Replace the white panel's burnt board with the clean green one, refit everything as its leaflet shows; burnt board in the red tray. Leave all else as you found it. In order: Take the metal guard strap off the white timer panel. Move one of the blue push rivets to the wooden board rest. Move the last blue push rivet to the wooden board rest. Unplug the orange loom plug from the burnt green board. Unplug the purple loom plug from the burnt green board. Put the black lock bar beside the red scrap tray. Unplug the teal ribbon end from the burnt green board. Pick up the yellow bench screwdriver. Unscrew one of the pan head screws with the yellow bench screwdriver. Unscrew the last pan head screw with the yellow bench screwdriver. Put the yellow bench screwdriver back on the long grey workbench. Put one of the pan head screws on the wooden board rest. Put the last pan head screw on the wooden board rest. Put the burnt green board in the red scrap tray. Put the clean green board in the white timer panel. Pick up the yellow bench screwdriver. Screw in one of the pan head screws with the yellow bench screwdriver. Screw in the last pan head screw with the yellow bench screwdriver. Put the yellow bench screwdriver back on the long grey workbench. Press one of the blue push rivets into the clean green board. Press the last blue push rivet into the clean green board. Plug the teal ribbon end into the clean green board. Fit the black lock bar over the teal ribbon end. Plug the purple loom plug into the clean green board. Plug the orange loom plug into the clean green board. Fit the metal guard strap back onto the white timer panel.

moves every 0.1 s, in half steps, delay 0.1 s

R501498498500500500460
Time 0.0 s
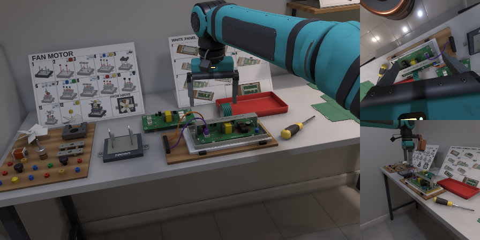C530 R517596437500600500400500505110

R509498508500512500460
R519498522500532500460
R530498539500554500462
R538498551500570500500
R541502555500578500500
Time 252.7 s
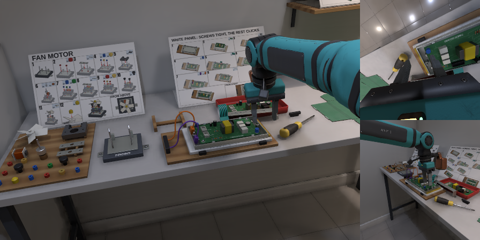C530 R557622451507600506400508498050

R486512494492480509500
R494504495
hold
hold
hold
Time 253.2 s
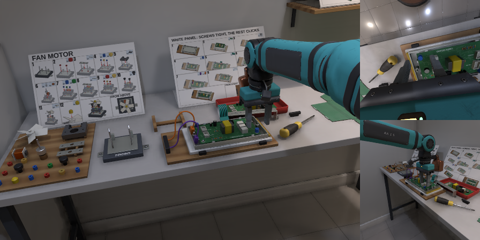C530 R553625450500600500402500481050

R500498500500500500460
R500498500500500500460
R501498498500500500463
R501498498
hold
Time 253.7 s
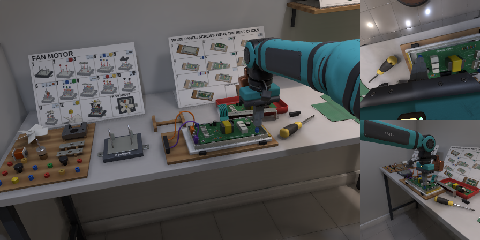C530 R553625450500600500402500481000

hold
R499502498
R499512498500502500500
R499520498
R499522498
R499518498
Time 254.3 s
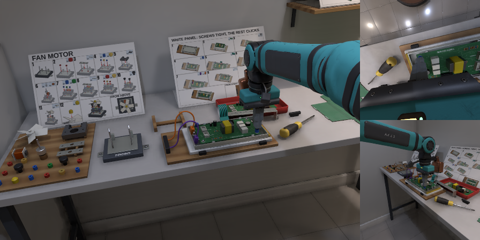C530 R553627450500600500402500482000

R499516498
R499518498
R500518500
R500514500
R500500500
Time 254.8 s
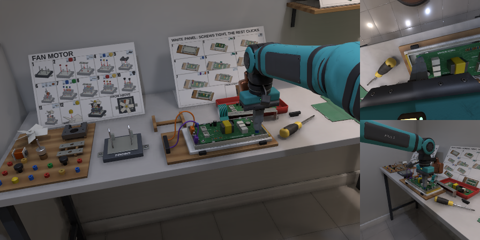C530 R553628450500600500402500482000

R499488498
R499474498
R499466498
R501472496
R501486498
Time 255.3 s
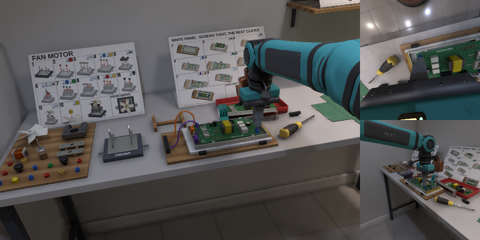C530 R553625450500600500402500482000

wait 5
R499496498
hold
hold
hold
R478486509
R451476519
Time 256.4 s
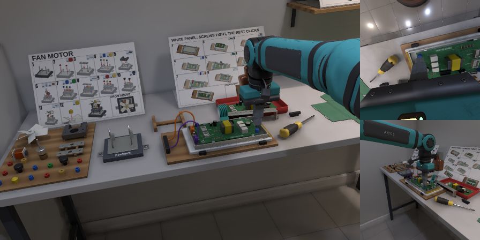C530 R553624450500600500402500482000

R415476529
R389484535
R370492538
R362496541
R362498541
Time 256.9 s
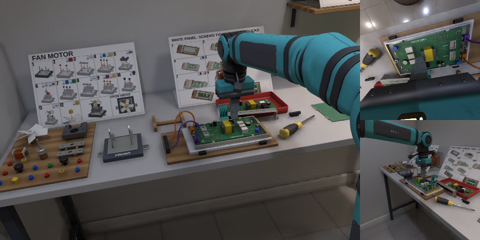C530 R532620457501600500402501482000

R366500540
R383510535
R408522527
R446532516
R476536505
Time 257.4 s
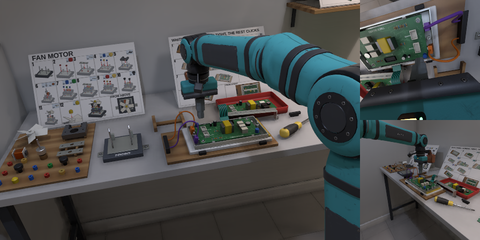C530 R507623465501600500402501482000

R496532499
R499526498
R500520500
R502516499
R502516499
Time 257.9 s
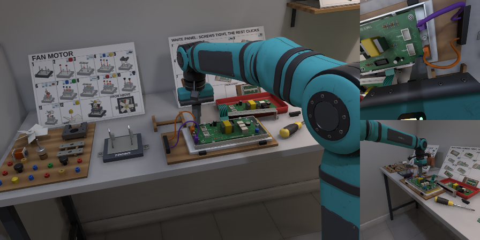C530 R505628465500600500402500482000

R502514499
R502502499
R501488498
R501476498
R501466498
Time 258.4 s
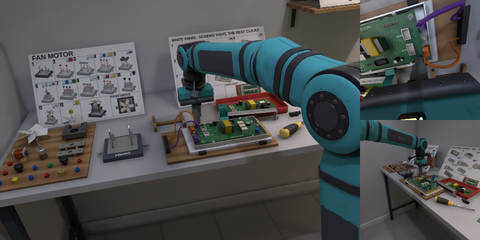C530 R505628465500600500402500482000

R501470498
hold
hold
hold
R506476498501502502540
R515456502501502502540
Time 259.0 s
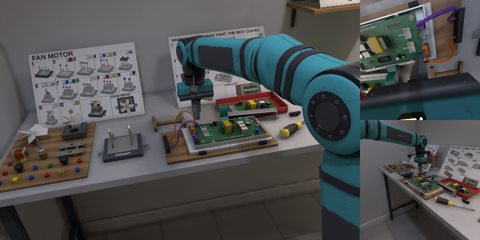C530 R505624465500600500402500482000

R548454513501500502540
R581468526500500500525
R606484535
R613492536
R598496529
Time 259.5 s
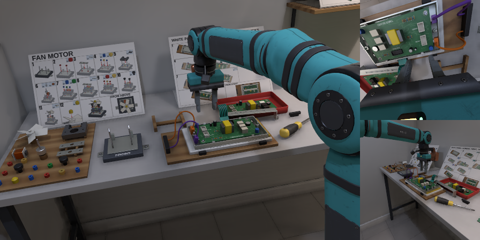C530 R516617469499600500401499483044

R578498523
R548498513
hold
hold
hold
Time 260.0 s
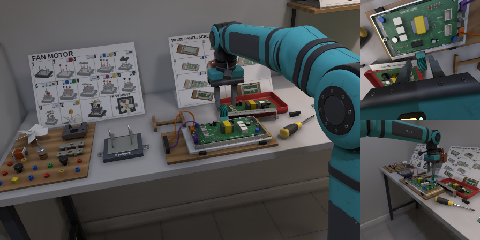C530 R531617474499600500401499483044

hold
R501512502487500498500
R499526504471500494500
R498544509456500492500
R498550507447500491500
R499550504450500492500
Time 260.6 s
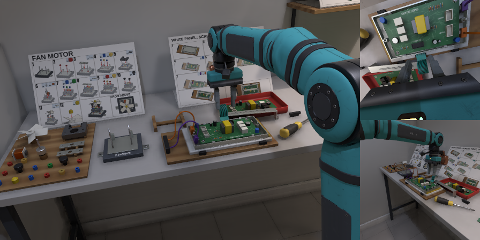C530 R530621475502599487401500483044

R499550504457500494500
R501544502472500496500
R502534499
R501520498
hold
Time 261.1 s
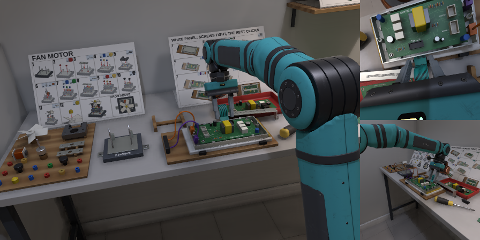C530 R530632476507592460401500483044

hold
hold
hold
R501498498500500500460
R501498498500500500460
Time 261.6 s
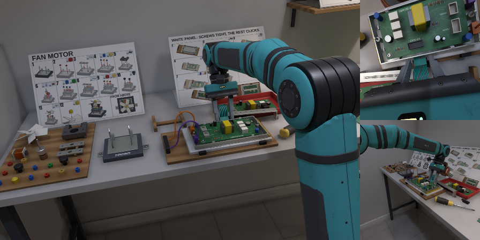C530 R530633476507591460401500483044

R501498498500500500460
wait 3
R501494498
R502484501502500501500
R501472504509500502500
R501466502526500505500
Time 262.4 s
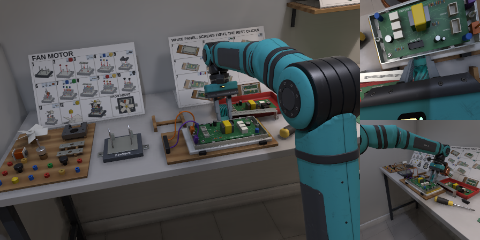C530 R530633476507591460401500483031

R501466498544500508500
R503468491559500510500
R505472488566500512500
R504478484566500512500
R505482482566500512500
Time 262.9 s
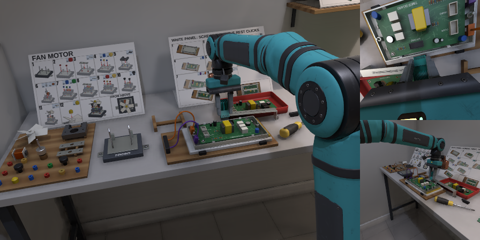C530 R530627476502599489401500483031

R506486477566500512500
R507488475568500511500
R507492473568500511500
R506494471566500512500
R506498469555500511500
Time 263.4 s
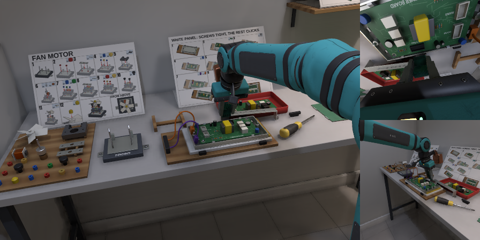C530 R531624472494593536401500483031

R506500471544498508500
R504502480526500505500
hold
R501500496504500501500
hold
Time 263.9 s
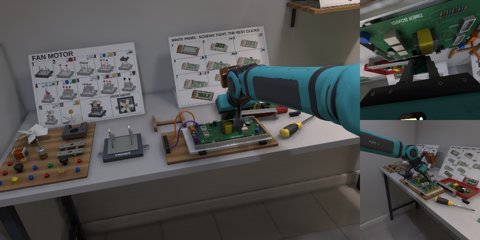C530 R532625467489578561402500483031

hold
hold
R499500498498500499500
R501504498495500497500
R501508498493500498500
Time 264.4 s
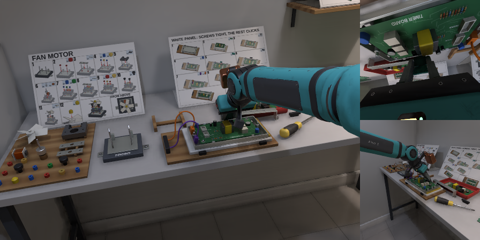C530 R532625467489578561402500482031

R501510498
R501510498
R499510498
R499510498
R500514500
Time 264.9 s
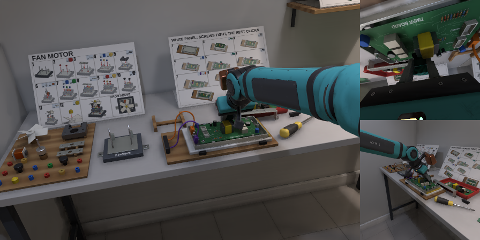C530 R532627467490580559402500482031

R502512499
R500512500
R500514500
hold
R500512500
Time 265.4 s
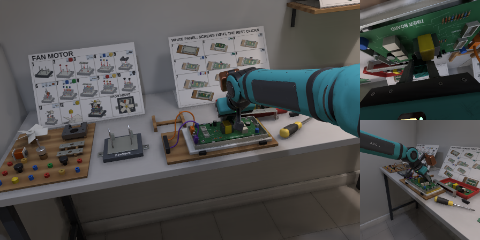C530 R532628467489579560402500482031

R501506498
R501500498
R501496496
R501494496
hold
hold
R501494496499500498523
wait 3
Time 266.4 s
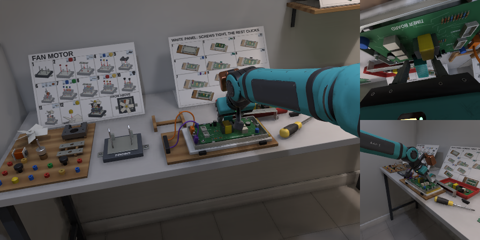C530 R532627467490580559402501482054

hold
hold
R501492498
R501470498
R502444499
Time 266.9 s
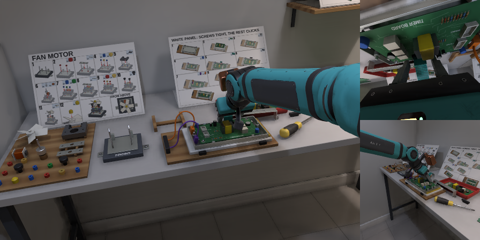C530 R532627467490580559402501482054

R509422502498500501500
R519418509496500501500
R554442526487500500500
R587472541480500497500
R615496551474500495500
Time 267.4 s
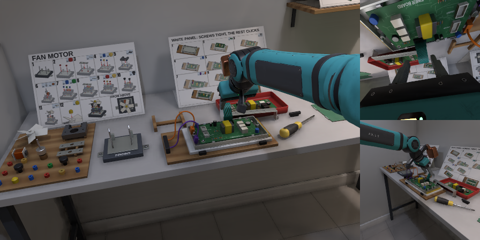C530 R535614469490582557402500482054

R627502550471500494500
R632500544471500494500
R635500539471500494500
R636500537471500494500
R636500537471502494500
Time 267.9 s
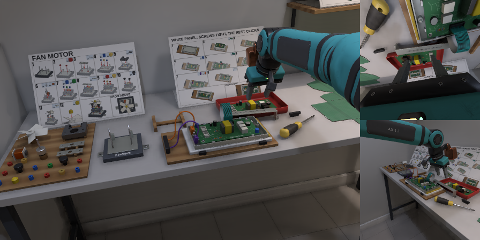C530 R561614479493592539402500482054

R634506538469502494500
R632516536467500493500
R615546531464500492500
R597574524464500492500
R562588513469500493500
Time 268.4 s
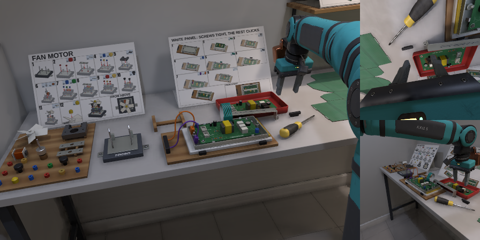C530 R589617488496598517402499482054

R535582504476500495500
R512552499484500496500
R503524497
hold
hold
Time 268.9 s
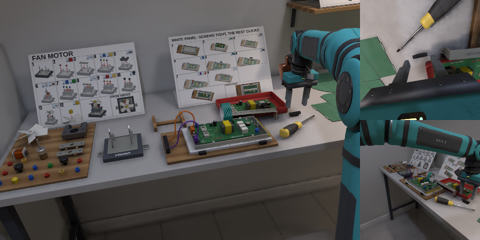C530 R598632489499600500402499482054

hold
hold
hold
R498498499
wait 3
R499518498
R499536498
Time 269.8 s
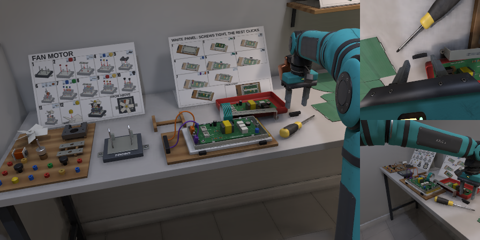C530 R597632489500600500402500482054

R499546498
R499538498
R499524498
hold
hold
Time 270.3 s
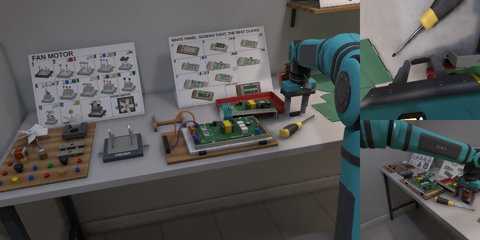C530 R597640489500600500402500482054

hold
hold
R499498498502500499460
R499498498502500499460
R499496498500500500460
R499496498500500500490
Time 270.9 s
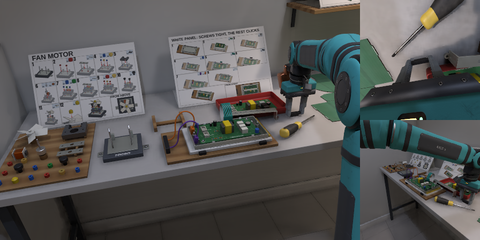C530 R597640490500600500402500482043

R499498498500500500490
R499498498500500500490
R499482498
R499452498
R497416497
R493382496
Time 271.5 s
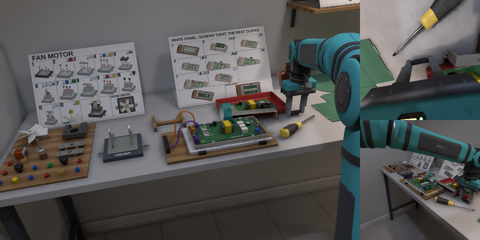C530 R597638490500600500402500482043

R464390485
R421424467
R381464452
R360488443
R353496441
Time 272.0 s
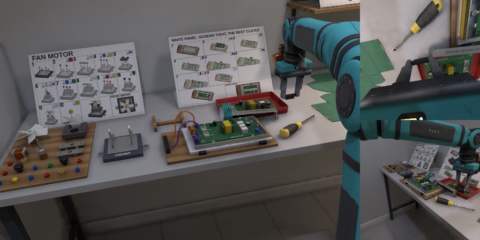C530 R587619485500600500402500482043

R353498441
R353498441
R353500441
R355500441
R355500441
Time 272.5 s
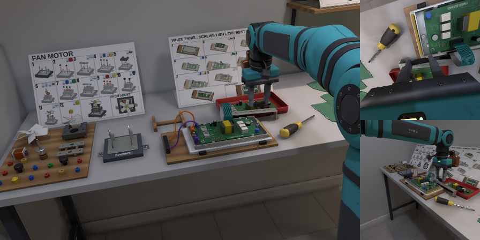C530 R556619473501600500402501482043

R378512453
R415534473
R454542493
R482532501
hold
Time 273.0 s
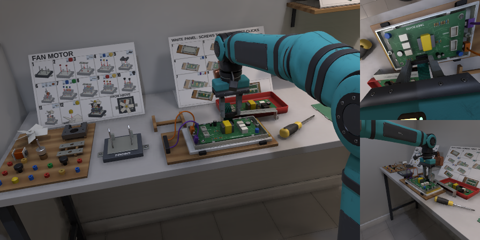C530 R533624465500600500402500482043

hold
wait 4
R503498497
hold
hold
hold
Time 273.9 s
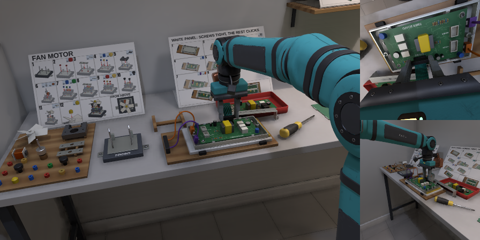C530 R532626465500600500402500482043

R502498499
R502500501
R501504504
R501508504
R501510502
R502510499
R501510498
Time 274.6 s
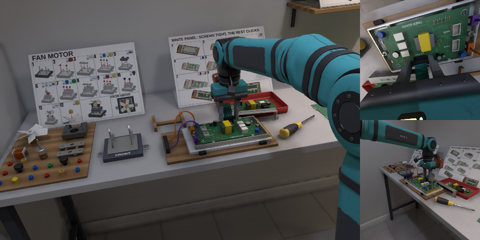C530 R532627466500600500402500482043

R501512498
R501514498
R501512498
R501516498
R501518498
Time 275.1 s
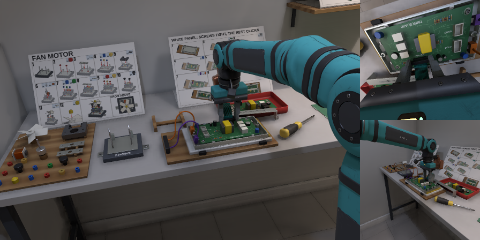C530 R532629466500600500402500482043

hold
R501512498
R501508498
R501502498
R501498498
R501492498
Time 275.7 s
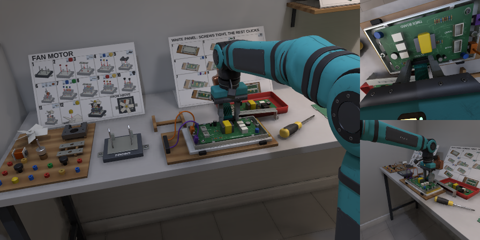C530 R532629466500600500402500482043

hold
hold
R501496498
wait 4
R501498498
hold
hold
hold
R501498498500500500510
R501498498500500500509
hold
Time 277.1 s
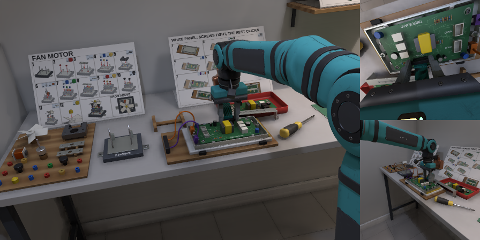C530 R532629466500600500402500482052

hold
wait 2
R501486498
R501460498
R499434498500510500500
R496420495500534500500
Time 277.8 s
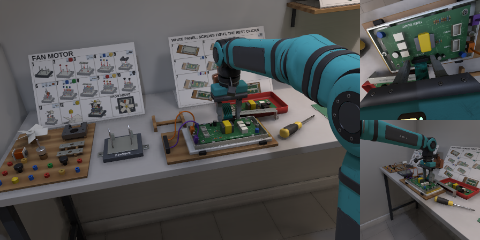C530 R532626466500600500402500482052

R489422491500558500500
R478434483500574500500
R467448474500580500500
R454466464500582500500
R443480456500584500500
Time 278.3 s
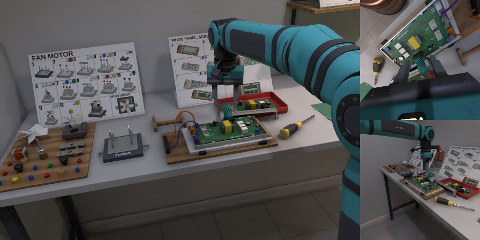C530 R528612463500600500404500528052

R433490451500584500500
R430494448500584500500
R428496446500584500500
R428498446501584502500
R430502448501584502500
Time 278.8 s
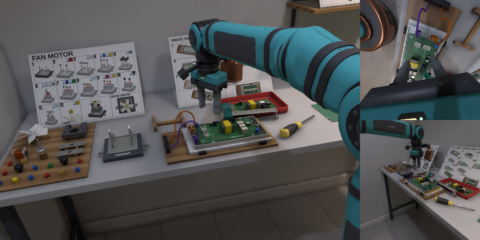C530 R514610453501600501439500579052

R441512455501576502500
R461528468498560501500
R480544483498540501500
R494552493498522501500
R499546498
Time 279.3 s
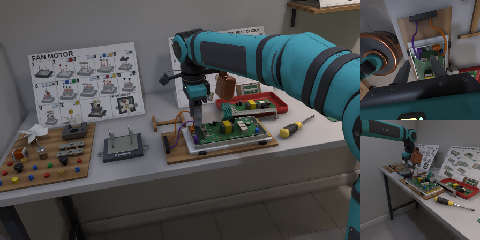C530 R504616446501600500481500598052

R501528498
hold
hold
hold
R502498499500500500471
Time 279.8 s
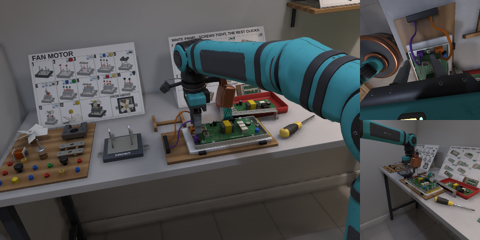C530 R503621446500600500483500599052

hold
hold
hold
hold
R501510498
R499528498
